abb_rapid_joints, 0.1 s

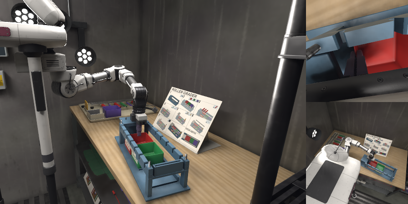R joints -20 99 96 122 85 80 -91, 552 -266 70, 0 -1 -100, -17 -99 1, 2. Torso joints 637. Base. Camera 89 -1122 516, 52 81 -27, 85 -53 4
MoveAbsJ [-20.3,99.4,95.9,122.3,85.2,79.7,-91.4], vmax, fine, tool0;
g_MoveTo 2.4;
Set_torso [637.3];
Set_base [0.0,0.0,0.0];

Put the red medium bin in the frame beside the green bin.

MoveAbsJ [-20.4,99.4,96.0,122.4,85.4,79.5,-91.5], vmax, fine, tool0;
g_MoveTo 17.4;
Set_base [0.2,0.0,0.0];
